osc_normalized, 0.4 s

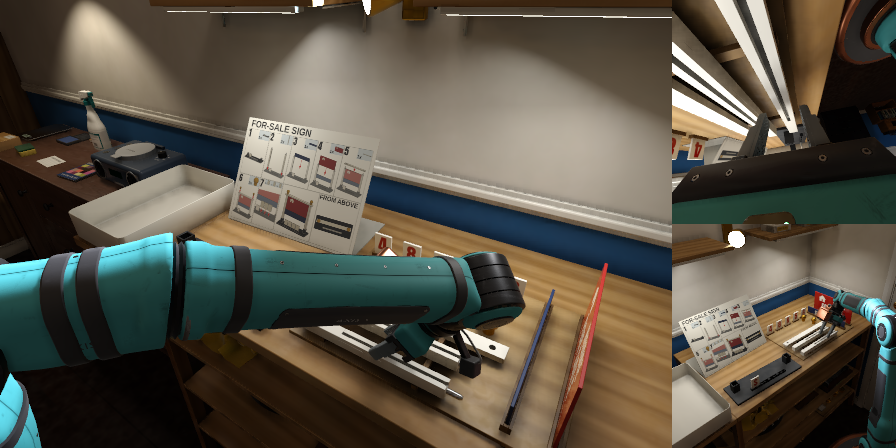R 609 -185 72, -6 61 -79, -99 -10 0, 44. Base. Camera 202 -448 600, 64 57 -52, 65 -76 -4

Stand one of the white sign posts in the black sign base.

[-0.014, 0.144, -0.190, 0.000, 0.000, 0.000, 0.21, 0.000, 0.000, 0.000]
